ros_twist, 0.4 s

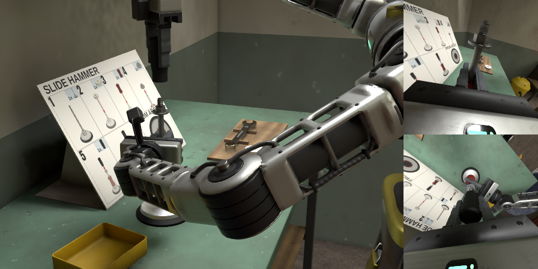R 497 -3 334, 0 0 -100, -70 72 0, 36. L 499 -22 168, 7 -100 -3, -100 -7 0, 12. Base. Camera 176 963 546, 22 -91 -34, -97 -24 -1

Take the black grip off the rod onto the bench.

right_twist: {linear: {x: 0.000, y: 0.000, z: 0.071}, angular: {x: 0.00, y: 0.00, z: 0.00}}
right_gripper: {position: 0.025}
left_twist: {linear: {x: 0.000, y: 0.000, z: 0.000}, angular: {x: 0.00, y: 0.00, z: 0.00}}
left_gripper: {position: 0.000}
cmd_vel: {linear: {x: 0.000, y: 0.000}, angular: {z: 0.000}}
